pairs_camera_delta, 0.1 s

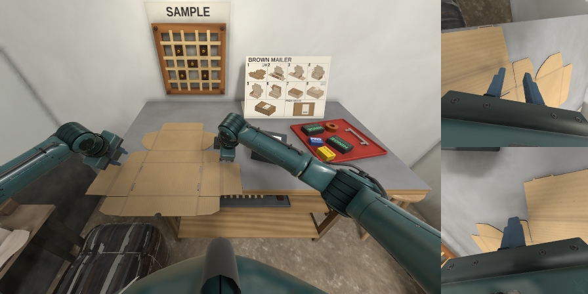R 15 25 658, -8 38 92, -3 92 -38, 0. L -364 38 624, -4 30 95, 38 -88 29, 35. Base. Head 0 42. Camera 1351, 0 -74 -67

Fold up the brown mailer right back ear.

R: position x=+1 y=-4 z=+0 rotation rx=-2.0 ry=-3.1 rz=+2.6 | L: position x=+23 y=+14 z=-18 rotation rx=+2.0 ry=+3.6 rz=+15.4 grip=+22 | base forward=+0 left=+0 turn_left=+0.0
